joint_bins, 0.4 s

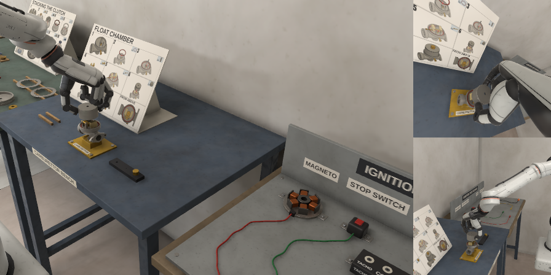R joints -42 11 104 -61 72 69, 544 280 124, -3 -3 -100, 88 -48 -1, 34, tips 22 29 163, 22 103 162, 9 64 89, -14 60 80, -31 60 72. Torso joints 474. Camera -61 -750 717, 64 57 -51, 68 -73 4

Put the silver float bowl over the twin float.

127 134 132 124 123 138 34 128 128 128 128 128 128 128 128 128 128 128 128 128 128 128 128
